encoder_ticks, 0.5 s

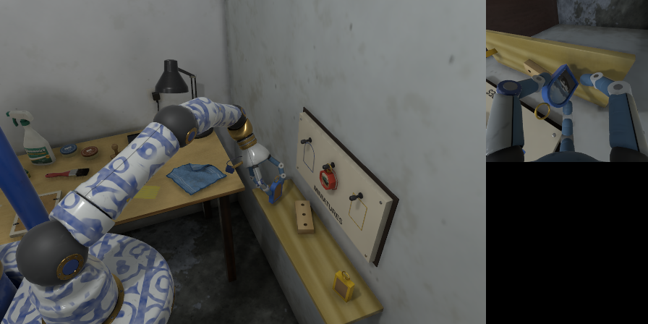R joints -51 70 16 53 -51 74 3, 491 430 61, 41 -39 -83, 28 92 -29, 54, tips 0 -36 146, 28 16 146, -31 19 146. Torso joints 510. Base. Camera 395 -403 820, 1 79 -62, 100 -5 -4
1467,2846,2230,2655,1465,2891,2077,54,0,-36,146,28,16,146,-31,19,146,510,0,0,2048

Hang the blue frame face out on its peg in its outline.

1546,2673,2265,2896,1408,2745,1949,39,0,-34,146,28,16,146,-28,16,145,510,0,0,2048
